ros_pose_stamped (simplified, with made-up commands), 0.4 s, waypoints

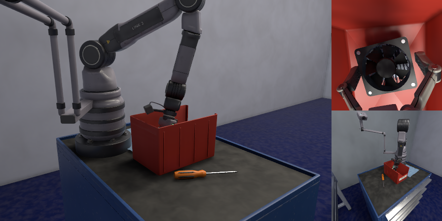R 217 -118 43, -24 -26 -93, -74 67 1, 85. Camera 256 -968 404, -2 97 -26, 100 2 -1
pose: {position: {x: 0.2175, y: -0.1182, z: 0.0430}, orientation: {x: 0.400, y: -0.898, z: 0.072, w: 0.168}}
gripper: {position: 0.0846}

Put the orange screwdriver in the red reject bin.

pose: {position: {x: 0.2174, y: -0.1181, z: 0.0562}, orientation: {x: 0.400, y: -0.898, z: 0.072, w: 0.168}}
